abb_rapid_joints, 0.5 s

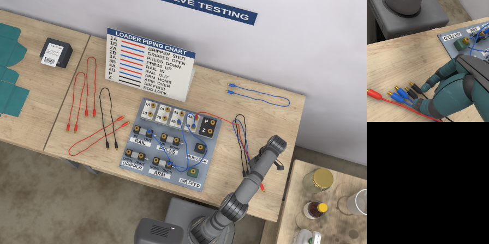R joints 36 20 17 85 1 97 -131, 387 -149 137, -4 -36 -93, -44 84 -30, 6, tips 13 26 104, 13 53 105, 6 37 62. Torso joints 495. Base. Camera -40 99 1957, 28 7 -96, 29 -96 2
MoveAbsJ [36.3,20.1,16.9,84.5,0.6,97.3,-131.3], vmax, fine, tool0;
g_MoveTo 6.3;
Set_thumb [12.9,25.8,104.1];
Set_index [13.2,52.7,105.1];
Set_middle [5.6,36.8,61.8];
Set_torso [494.6];
Set_base [0.0,0.0,0.0];

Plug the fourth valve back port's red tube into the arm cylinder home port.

MoveAbsJ [35.6,43.2,14.6,74.5,-5.7,105.3,-138.4], vmax, fine, tool0;
g_MoveTo 6.6;
Set_index [13.2,52.6,105.1];
Set_middle [5.5,36.8,61.9];
Set_base [0.0,-0.1,0.0];
